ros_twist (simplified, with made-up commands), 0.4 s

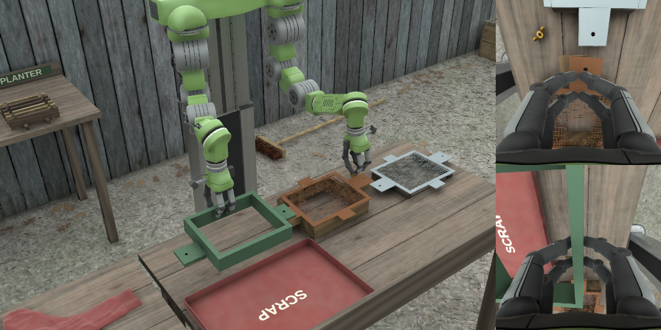R 498 -360 185, 0 0 -100, -100 0 0, 8, tips 19 -11 146, 18 13 146, -18 13 146, -18 -11 146. L 507 185 124, 0 10 -99, 100 -1 0, 0, tips 18 8 147, 18 -8 147, -18 -7 147, -18 8 147. Base. Camera 1678 -981 1150, -73 45 -52, 55 83 -5

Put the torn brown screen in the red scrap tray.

right_twist: {linear: {x: 0.000, y: 0.000, z: 0.000}, angular: {x: 0.00, y: 0.00, z: 0.00}}
right_gripper: {position: 0.000}
right_thumb: {thumb_x: 0.000, thumb_y: 0.000, thumb_z: 0.000}
right_index: {index_x: 0.000, index_y: 0.000, index_z: 0.000}
right_middle: {middle_x: 0.000, middle_y: 0.000, middle_z: 0.000}
right_ring: {ring_x: 0.000, ring_y: 0.000, ring_z: 0.000}
left_twist: {linear: {x: 0.005, y: -0.003, z: -0.006}, angular: {x: 0.15, y: 0.00, z: -0.02}}
left_gripper: {position: 0.076}
left_thumb: {thumb_x: 0.000, thumb_y: 0.064, thumb_z: -0.003}
left_index: {index_x: 0.000, index_y: -0.066, index_z: -0.001}
left_middle: {middle_x: 0.000, middle_y: -0.064, middle_z: -0.003}
left_ring: {ring_x: 0.000, ring_y: 0.067, ring_z: -0.004}
cmd_vel: {linear: {x: 0.000, y: 0.000}, angular: {z: 0.000}}
